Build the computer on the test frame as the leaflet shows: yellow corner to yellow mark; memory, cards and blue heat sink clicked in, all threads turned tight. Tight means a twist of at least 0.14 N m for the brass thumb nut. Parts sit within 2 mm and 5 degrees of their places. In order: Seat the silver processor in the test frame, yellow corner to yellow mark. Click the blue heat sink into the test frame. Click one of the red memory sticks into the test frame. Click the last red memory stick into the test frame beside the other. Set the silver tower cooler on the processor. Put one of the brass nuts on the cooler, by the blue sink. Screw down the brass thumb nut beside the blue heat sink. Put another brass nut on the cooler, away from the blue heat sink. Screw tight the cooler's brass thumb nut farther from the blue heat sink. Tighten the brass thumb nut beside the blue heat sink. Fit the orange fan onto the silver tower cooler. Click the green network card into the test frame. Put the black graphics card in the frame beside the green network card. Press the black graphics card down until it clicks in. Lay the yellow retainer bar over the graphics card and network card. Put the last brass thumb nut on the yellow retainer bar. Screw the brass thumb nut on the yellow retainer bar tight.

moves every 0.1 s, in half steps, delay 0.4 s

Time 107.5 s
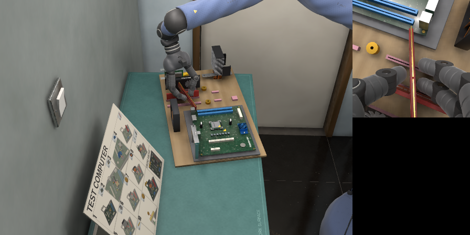C542 R503770585526591468410511457014t500482676i515519678m485519678e596673625

hold
R502498497500496500500
R500496497503490500500
R500496497503488500500
R500496497503490500500
R503498500502494501500
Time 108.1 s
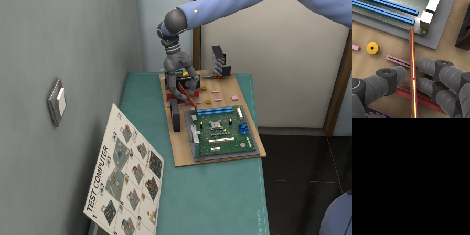C542 R503771585526591468410511457014t500482676i515519678m485519678e596673625

hold
hold
hold
Rt500502500i500498500m500498500
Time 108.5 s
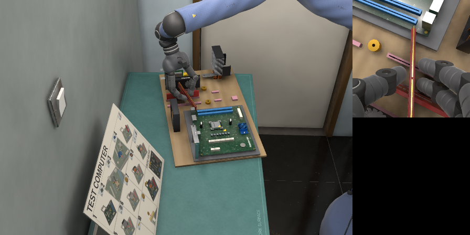C542 R503770585529591471414512450014t500482676i515519678m485519678e595671618

Rt500505500i500495500m500495500
hold
Rt500505500i500495500m500495500
Rt500505500i500495500m500495500
